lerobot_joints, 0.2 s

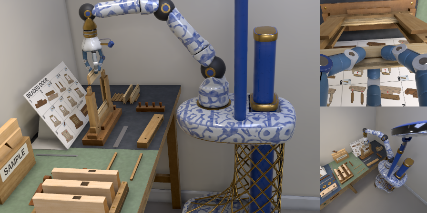R joints 10 32 35 65 -16 86 -36, 576 101 302, 1 4 -100, 54 84 4, 20, tips 0 -20 147, 19 9 147, -12 7 151. Torso joints 562. Base. Camera -49 1715 908, 19 -88 -43, -98 -17 -8
{"j1.pos": 10.0, "j2.pos": 32.4, "j3.pos": 34.7, "j4.pos": 64.7, "j5.pos": -15.7, "j6.pos": 86.3, "j7.pos": -36.1, "grip.pos": 14, "thumb_x.pos": 0.0, "thumb_y.pos": -20.5, "thumb_z.pos": 147.1, "index_x.pos": 18.7, "index_y.pos": 8.6, "index_z.pos": 147.0, "middle_x.pos": -11.5, "middle_y.pos": 6.9, "middle_z.pos": 150.5, "t1.pos": 561.9, "forward.pos": 0.0, "left.pos": 0.0, "turn_left.pos": 0.0}

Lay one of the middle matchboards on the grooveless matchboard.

{"j1.pos": 11.1, "j2.pos": 31.6, "j3.pos": 34.8, "j4.pos": 67.9, "j5.pos": -15.0, "j6.pos": 83.3, "j7.pos": -36.4, "grip.pos": 4, "thumb_x.pos": 0.0, "thumb_y.pos": -19.6, "thumb_z.pos": 146.8, "index_x.pos": 16.6, "index_y.pos": 9.5, "index_z.pos": 146.7, "middle_x.pos": -4.3, "middle_y.pos": 3.0, "middle_z.pos": 147.4, "t1.pos": 561.9, "forward.pos": 0.0, "left.pos": -0.1, "turn_left.pos": 0.0}
